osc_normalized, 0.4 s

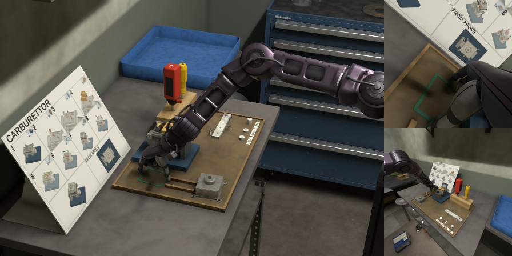R 170 -726 922, 0 0 -100, -1 -100 0, 55, tips 13 -7 104, 12 85 105, 5 36 62, -8 34 54, -19 33 48. Base. Camera 1494 -35 2002, -78 -34 -53, -40 91 1

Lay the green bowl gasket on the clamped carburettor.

[0.000, 0.002, -0.013, 0.000, 0.000, 0.000, -0.32, 0.000, 0.000, 0.000, 0.000, 0.000, 0.000, 0.000, -0.002, 0.007, 0.000, 0.001, 0.007, 0.003, -0.004, 0.015, 0.000, 0.000, 0.000]
